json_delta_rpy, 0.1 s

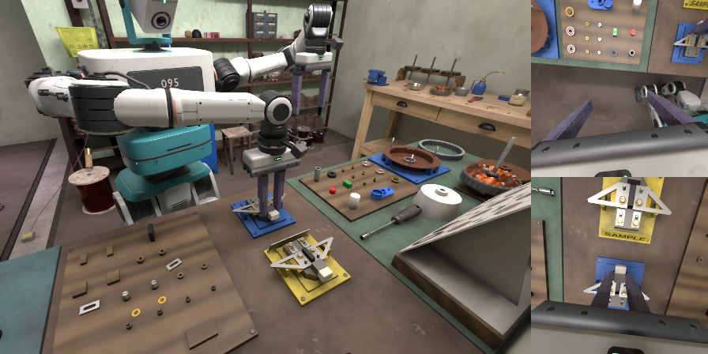R 474 75 47, 0 0 -100, -24 -97 0, 29. L 316 401 219, 0 0 -100, 0 -100 0, 128. Base. Camera 832 -282 444, -62 59 -52, 68 74 2

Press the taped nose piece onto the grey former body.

{"right": {"position": {"x": -1.2, "y": 0.1, "z": 1.7}}}
